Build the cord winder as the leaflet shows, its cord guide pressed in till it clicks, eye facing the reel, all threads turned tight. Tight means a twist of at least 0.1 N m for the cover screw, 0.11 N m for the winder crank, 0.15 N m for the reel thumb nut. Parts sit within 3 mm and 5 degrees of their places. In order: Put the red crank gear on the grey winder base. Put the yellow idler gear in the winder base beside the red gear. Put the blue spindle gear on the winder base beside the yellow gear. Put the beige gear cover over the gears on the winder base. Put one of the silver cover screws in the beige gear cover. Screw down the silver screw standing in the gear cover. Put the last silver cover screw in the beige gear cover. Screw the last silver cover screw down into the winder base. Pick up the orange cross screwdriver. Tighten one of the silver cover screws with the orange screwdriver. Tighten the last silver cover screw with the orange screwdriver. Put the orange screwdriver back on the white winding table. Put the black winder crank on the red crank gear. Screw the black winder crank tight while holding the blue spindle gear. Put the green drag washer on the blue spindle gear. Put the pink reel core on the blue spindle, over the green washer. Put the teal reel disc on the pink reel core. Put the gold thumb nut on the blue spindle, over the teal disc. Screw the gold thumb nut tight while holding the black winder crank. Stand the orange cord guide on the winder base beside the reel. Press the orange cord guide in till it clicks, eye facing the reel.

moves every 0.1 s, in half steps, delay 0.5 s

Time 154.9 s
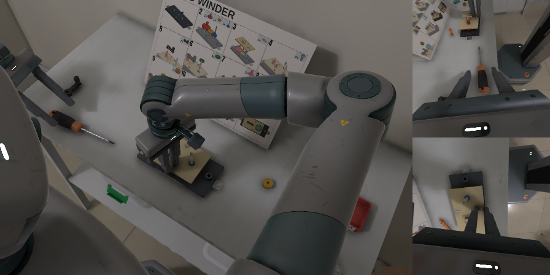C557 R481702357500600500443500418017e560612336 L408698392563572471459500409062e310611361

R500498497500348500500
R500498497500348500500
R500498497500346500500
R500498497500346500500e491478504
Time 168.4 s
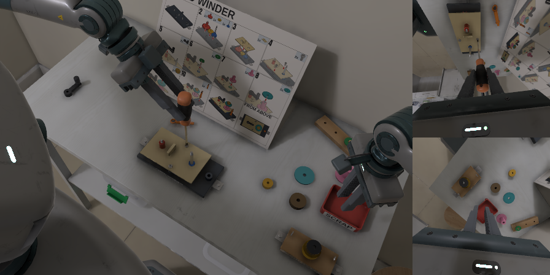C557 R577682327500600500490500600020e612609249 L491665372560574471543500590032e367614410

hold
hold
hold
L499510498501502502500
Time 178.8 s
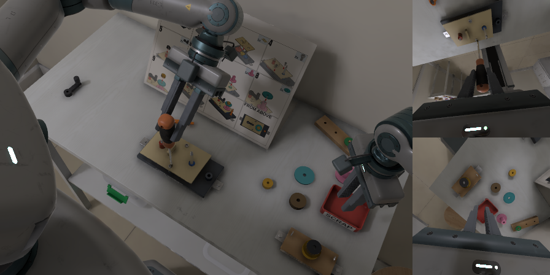C557 R577682326500600500490500600020e612609249 L481665356462574445581498441032e422616415

L501486494500394503500
L500494497498376501500
L500498500498372501500
L501502502497376502500
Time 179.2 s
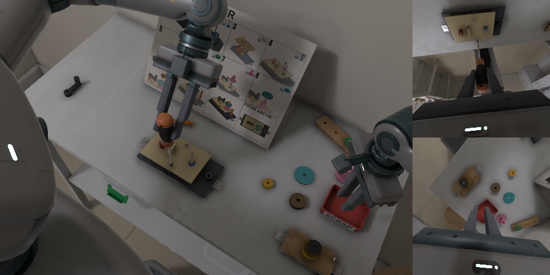C557 R577682327500600500490500600020e612609249 L480661356472575440590497456032e415614416

L501510502496402501500e371488473
Re501498504 L500516500497432500500e416494478
L500514500497464500500
hold
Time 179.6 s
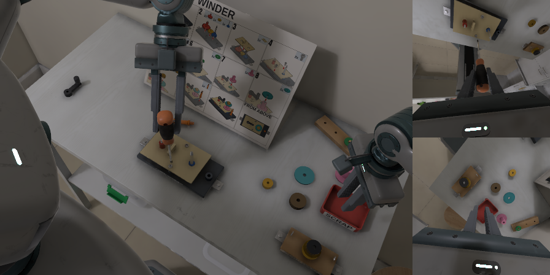C557 R577682327500600500490500600020e612610249 L481659355507576435600499509032e389611415

hold
L499500498500498500500
hold
hold
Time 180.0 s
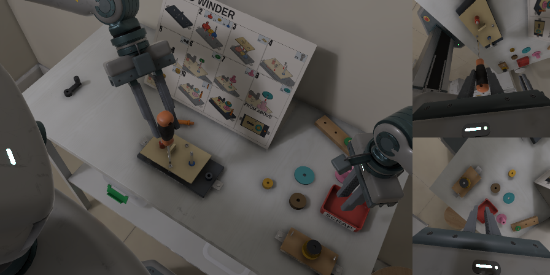C557 R577682326500600500490500600020e612609249 L481661355538575446582500557032e372610412

hold
L496506501500506500500
L495510503500512500500
L495510503
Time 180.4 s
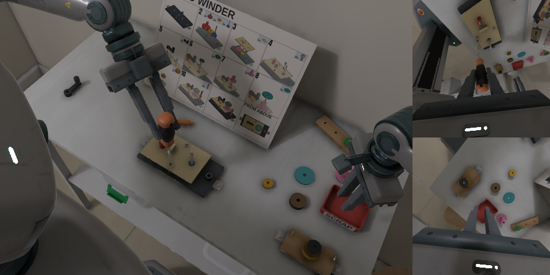C557 R577682327500600500490500600020e612609249 L481662355540575447579500561032e372610411

hold
L497502500
hold
hold
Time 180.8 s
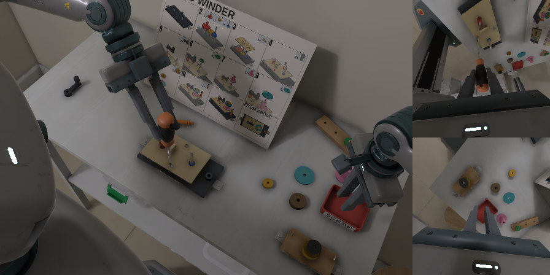C557 R577682327500600500490500600020e612609249 L481663356539575446581500559032e372611412

L498502497
L499506498
L499508498
L499510498
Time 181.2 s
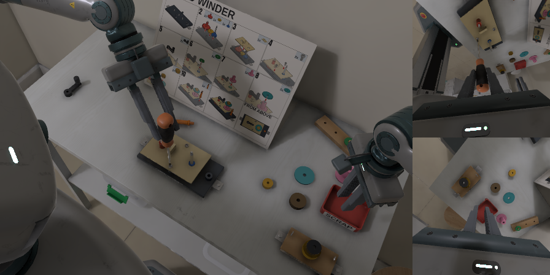C557 R577682327500600500490500600020e612609249 L481664356538575445582500557032e373612412

L499510498
L498510497
L498510497
hold
hold
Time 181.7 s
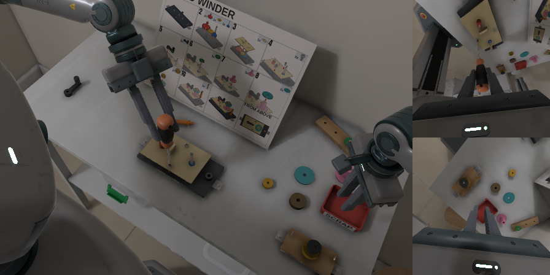C557 R577682327500600500490500600020e612609249 L481665356538575445582500557032e373612412

hold
hold
L498510497501502502500
L498510497501516502500
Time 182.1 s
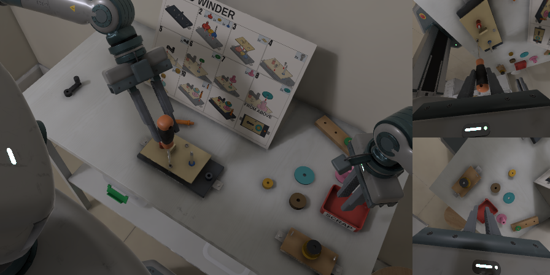C557 R577682326500600500490500600020e612609249 L481665356538575445582499557032e372613412

L498510497500530500500
L498510497501542502500
L498510497500546500500
L497510495500550500500e574508514
L495510496500550500500
L495510496502552499500
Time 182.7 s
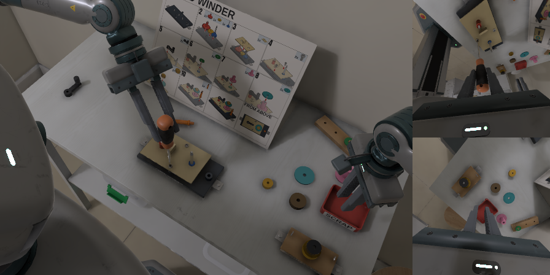C557 R577682326500600500490500600020e612609249 L481665356536574444584500554032e374613412

L495510496502552499500
L495510496503552500500
L495510496501552502500
L495510496500552500500
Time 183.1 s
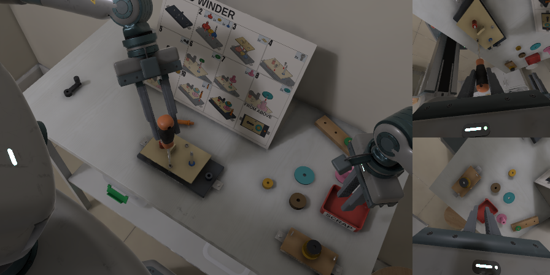C557 R577682327500600500490500600020e612609249 L481665356519574436596500529032e384614414

L496510498500550500500
L495510496502538499500
hold
hold
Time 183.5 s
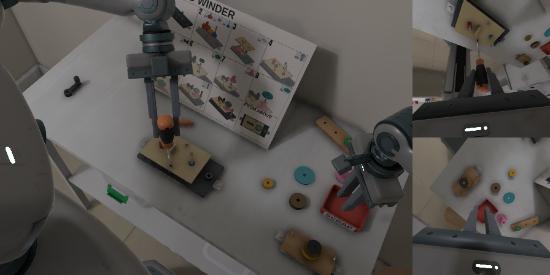C557 R577682326500600500490500600020e612609249 L481665356504574433600500506032e396615416

L494510499
hold
hold
L496510498500492500500e486502500
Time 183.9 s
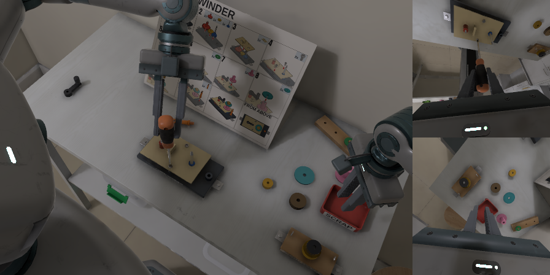C557 R577682326500600500490500600020e612609249 L481665356489574434599500484032e405615416

L496508498502478499500e466498500
L498502497502468499500e448496500
L496490498502464499500
L497472500503468500500
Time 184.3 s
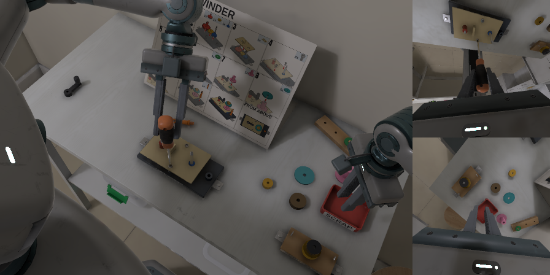C557 R577682326500600500490500600020e612609249 L481665356488574434598500482032e405615416

L497450507506468501500
L496436525518444505500
L491436546529414507500e395416483
L481448567536390514500e375406475
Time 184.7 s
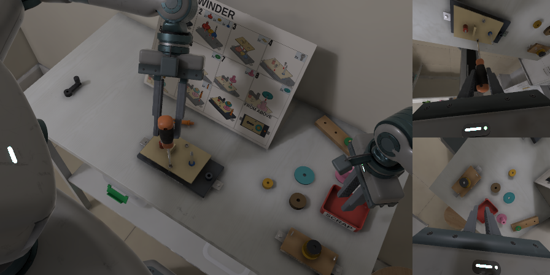C557 R577682326500600500490500600020e612609249 L481665356495574433600500492032e399615416

L470464582537378518500e385412468
L460482589534374525500e409422468
L452496592531374530500e442432473
L443508589525372536500e469440480
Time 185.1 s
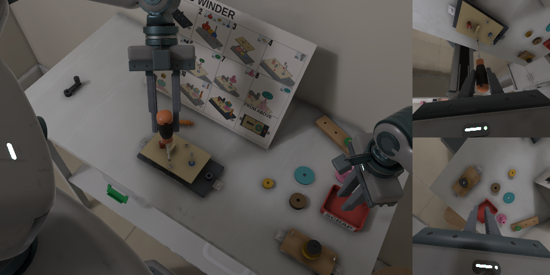C557 R577682327500600500490500600020e612609249 L480658359513580441597501522032e388607415

L433514586520368542500e495446489
L421522580511366546500e513458494
L414528572504364548500e516466499
L407536563494364548500e512482499
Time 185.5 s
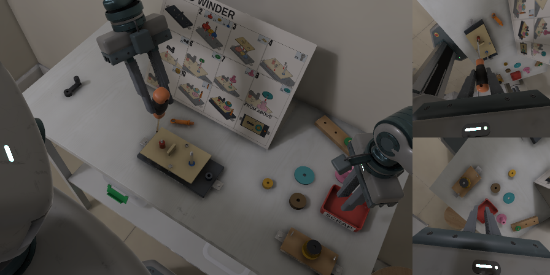C557 R577682326500600500490500600020e612609249 L476654371530590470569501572032e372593410

L402540552487364548500e503498500
L398546540478364545500e479514498
L396548529472366540500e460528492
L396554519464366532500e431542482
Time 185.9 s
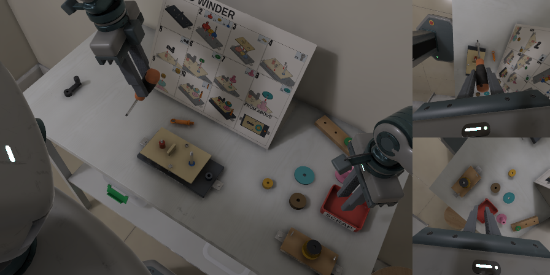C557 R577682327500600500490500600020e612609249 L464657385516599499496502600032e371586409

L396558512460366526500e406558471
L397564504454366518500e376568452
L400568500452366509500e357576432
L401574494453366499500e339582406
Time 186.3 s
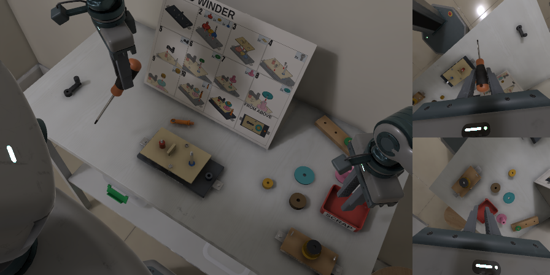C557 R577682327500600500490500600020e612609249 L448664393494599492429502571032e368587408

L404580492454368491500e329582378
L405590491456368482500
L408598491460370474500
L417608493469384473500
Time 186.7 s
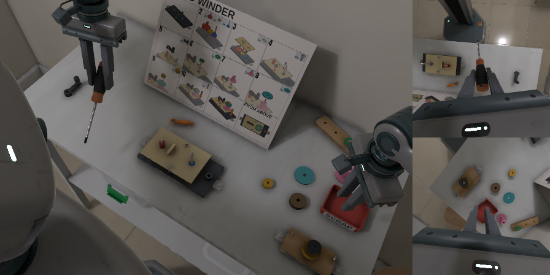C557 R577682327500600500490500600020e612609249 L433674394500593464400501505032e350597401

L428612494478404476500
L449602497489436484500
L467584499494462492500
L484556501
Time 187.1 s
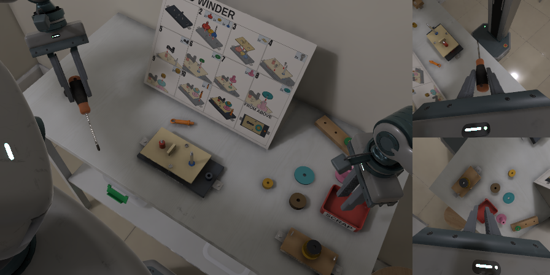C557 R577682327500600500490500600020e612609249 L420686393532583454417501444032e323610380

hold
hold
hold
hold
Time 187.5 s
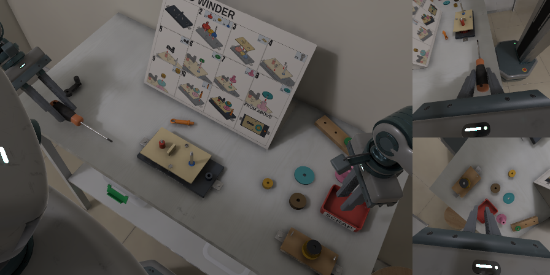C557 R577682326500600500490500600020e612609249 L409703392562572468454500411032e312613364

hold
hold
hold
L500500497500500500519
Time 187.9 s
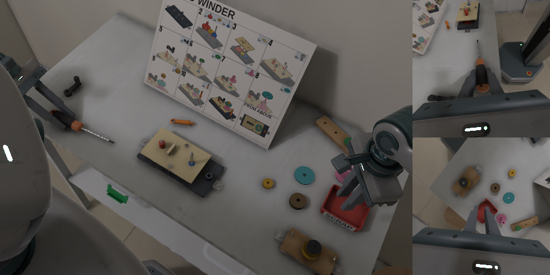C557 R577682327500600500490500600020e612609249 L408708393564571471458500409032e312613364

hold
L500498497
hold
hold
hold
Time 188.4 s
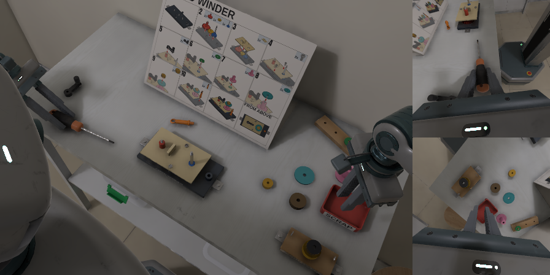C557 R577682327500600500490500600020e612609249 L408708393564571471458500409047e312613364

L500490497
L500468497
L498448501502512503494
L493436507510540515500
L487440519520572525500
L480454534530600533500
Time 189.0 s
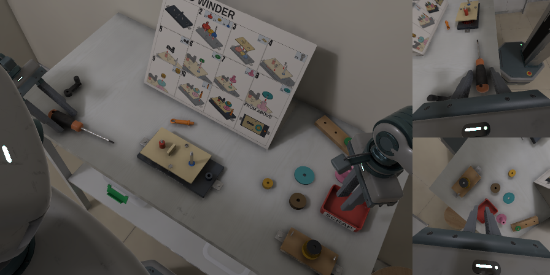C557 R577682327500600500490500600020e612609249 L408708392564571471458500409051e312613364

L475470552540616536500
L474480564547624533500
L476488573554628525500
L480492580558630516500
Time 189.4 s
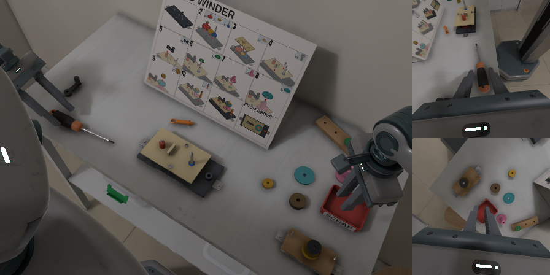C557 R577682326500600500490500600020e612609249 L407699394551577462439502421045e313613366

L484496582558628506500e541486542
Re500506500 L491502582558626496500e514492517
L496510574551614489500e498498497
L499520554538588488500e489504491
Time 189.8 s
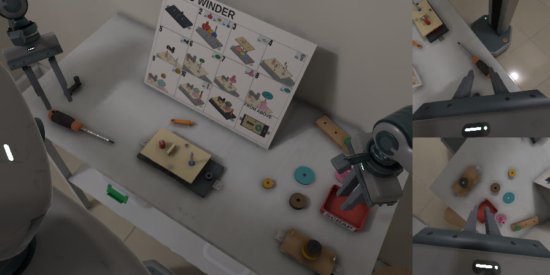C557 R577682327500600500490501600020e612609249 L403697402515591462406502467045e325611382

L501522536525560490500e490504490
L501518519515534494500
L500510507508516497500
hold
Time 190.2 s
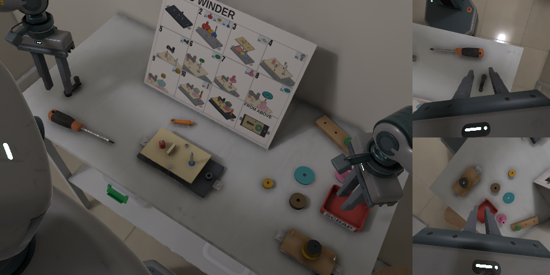C557 R577682327500600500490500600020e612609249 L401697415497599488406501535045e329609386

hold
hold
L500510497
L502526499
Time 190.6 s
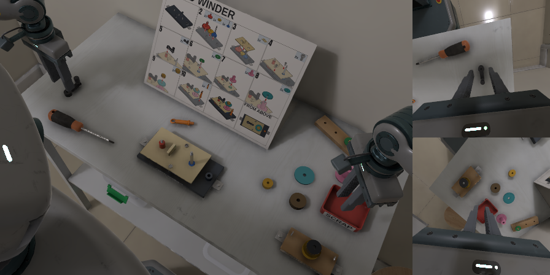C557 R577682327500600500490500600020e612610249 L401700420500600500419500559045e328610385

L502540499
L502548499
L500544497
L500534497
L500520497
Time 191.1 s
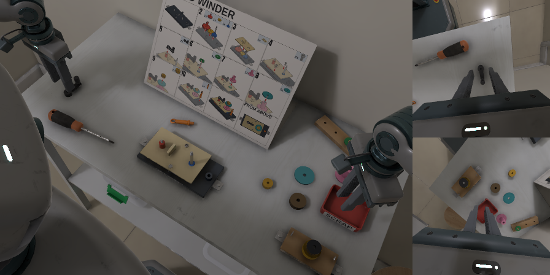C557 R577682327500600500490500600020e612610249 L401701420500600500419500559045e328610385

L500510497
hold
L499500498500502500460
L499498498500502500460
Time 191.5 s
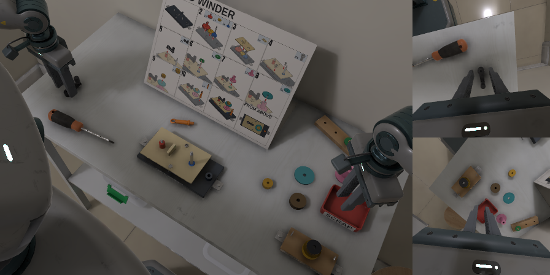C557 R577682327500600500490500600020e612610249 L402708420500600500419500559045e329611386

L499498498500500500472
hold
hold
hold
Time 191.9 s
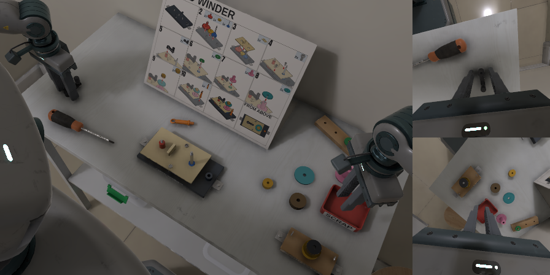C557 R577682327500600500490500600020e612610249 L402711420500600500419500559043e330612387

R476498507502484506509 L502476496500498500500
R448498520504464512510 L511454492500494500500
R406496537511432522500 L536428475500480500500
R374496547516406530500 L564416455500464500500
R356494552524386537500 L592416436500452500500
R351492556530378540500e490534563 L610426423500446500500e567474553
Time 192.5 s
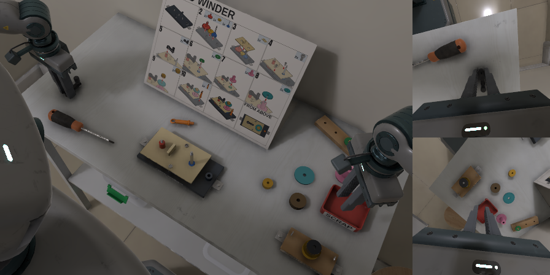C557 R577682327500600500490500600020e612610249 L402711420500600500419500559021e330612386

R354492553540376540500e488538560 L621438415500444500500e587472571
R359492553546378538500e486546556 L628450410500444500500e609470575
R364492549554382538500e484556550 L631460408499444498500e624476576
R370492547560386536500e483562549 L631466405499444498500e638478579
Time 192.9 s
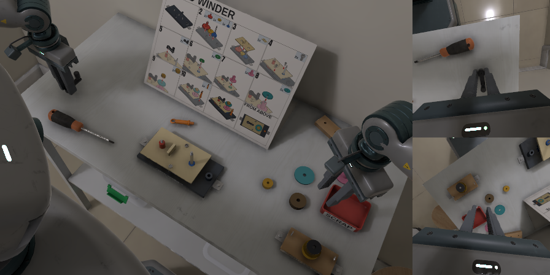C557 R563682332488599502456492589030e611613257 L408700416500600500413500549021e331610388

R376492546566392535500 L631474405499444498500e652480574
R382494544570398534500 L633478404499444498500
R388496542575404533500 L636486405499444498500
R393498539578410531500 L636492405499444498500
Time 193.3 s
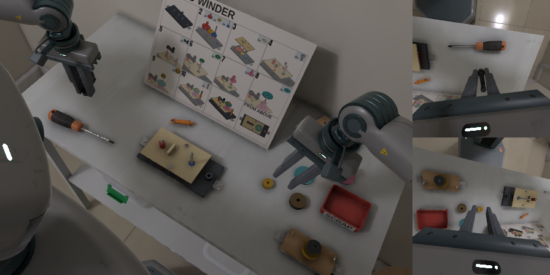C557 R540681341464593506415465539030e609619266 L427691403500600501402499521021e346606400

R399500537581416529500 L633502407499442498500e683506538
R404502533583422527500 L622512412499444498500e675510524
R410506532584428526500 L594524432499456498500
R414512531584434526500 L563532454499472498500
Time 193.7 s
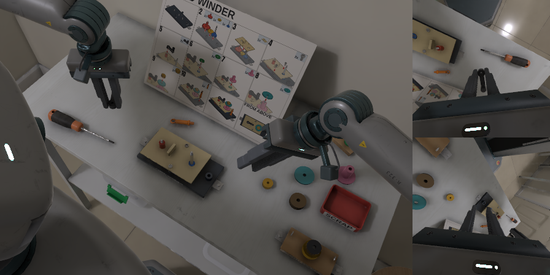C557 R518680349441580508423447465030e606630273 L450687387500600501401500488021e371603411

R424524527578446524500 L532528475
R436536523568456521500
R456550514546472514500
R476560507527486508500 L500500497500498500500
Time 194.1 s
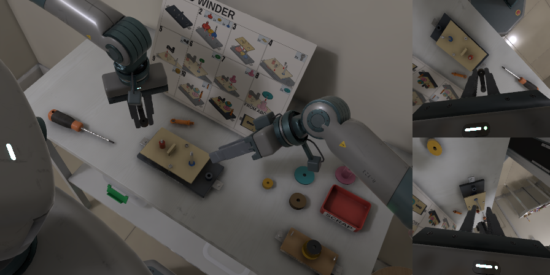C557 R505680354427567510453460422030e600644278 L468688375500600501407500462021e399604416

R490564502512494504500
R497560500
R499542498
hold
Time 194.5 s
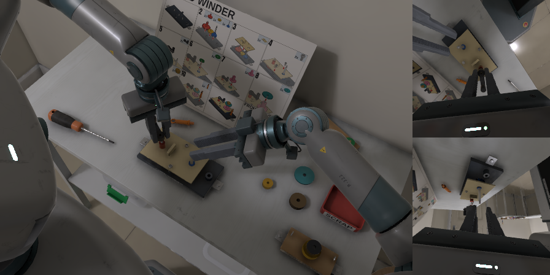C557 R493684359416553511483492402030e593658279 L474692371500600500411500454021e404607416

hold
hold
hold
hold
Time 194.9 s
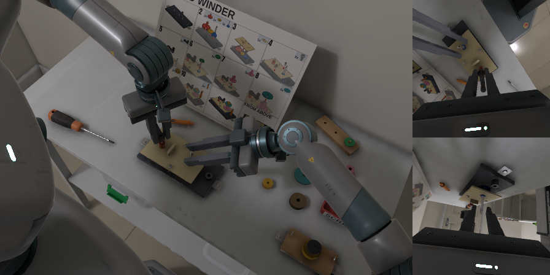C557 R491694359414550511487500401030e590665277 L474692371500600500411500454021e405607416

L500506500
R502498499 L498512501
L498516501
R502498499500500500470 L497518500
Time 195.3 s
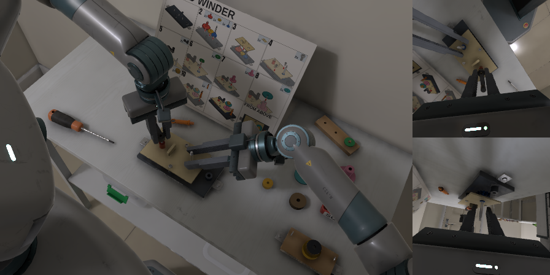C557 R491696359414550511487500401030e590665277 L474692371500600500411500454021e405607416

L499518498
L499516498
L499514498
hold
hold
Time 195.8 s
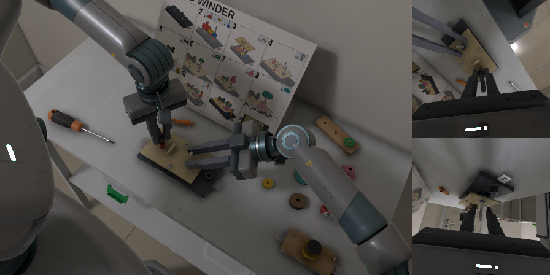C557 R492696359414550511487500401028e590665277 L474694372500600500411500454021e405609416

hold
hold
L498504501500544500500e503492500
L498504501500590500500
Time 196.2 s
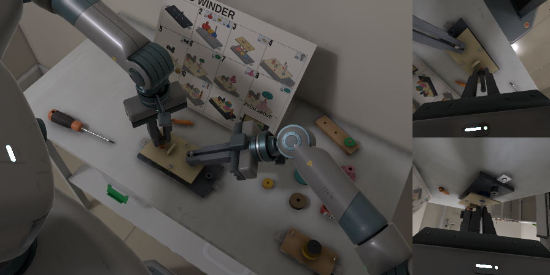C557 R492696359414550511487500401006e590665277 L474696371500600500411500454021e405610416

L498504501500626500500
L498504501502642499500e504482499
Re502494503 L497504500502646499500
L497504500500648500500
L497504500500648500500
